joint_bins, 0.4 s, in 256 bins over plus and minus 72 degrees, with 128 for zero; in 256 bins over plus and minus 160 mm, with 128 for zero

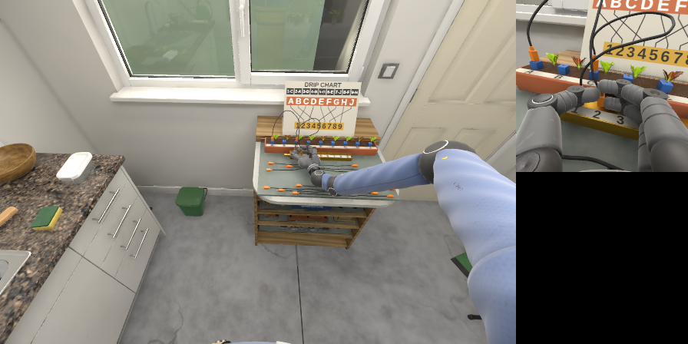R joints 71 28 -134 67 41 -36 -172, 1076 -225 903, 97 17 -16, 17 -98 2, 0, tips 0 -14 159, 15 3 159, -15 13 161. Torso joints 895. Base. Camera 139 -5 1711, 68 2 -73, 2 -100 0

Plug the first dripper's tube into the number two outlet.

128 129 128 131 128 125 126 0 128 127 130 128 128 129 128 129 129 128 128 128 128
